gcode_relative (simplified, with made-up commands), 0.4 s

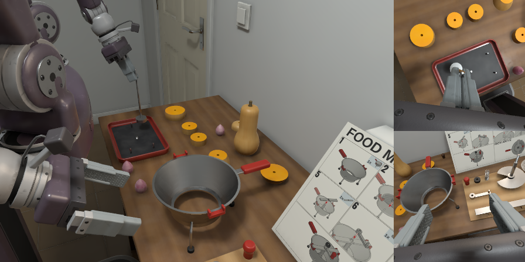R 165 -313 234, 84 -2 -55, -5 -100 -5, 94. L 305 265 213, 36 -22 -90, -54 -84 -1, 5. Base. Camera 138 -673 574, 33 78 -52, 92 -39 0

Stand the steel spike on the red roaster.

T2 G91 G1 X-25.0 Y-4.1 Z-7.7 A0.0 B0.0 C-2.0 S0.0
